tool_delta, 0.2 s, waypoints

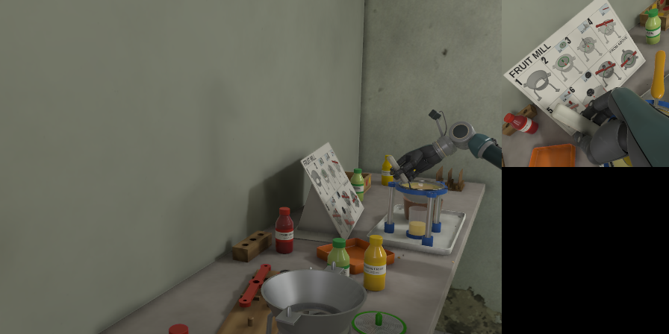R 446 328 1482, -74 54 -40, -30 26 92, 0, tips 18 41 121, 23 58 124, 4 53 122, -9 30 83, -20 38 95. Base. Camera 540, 0 20 98, 100 1 0

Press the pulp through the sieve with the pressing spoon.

R487500487500503500500t501521490i497486495m501495497r499505509l499502502 B500500500
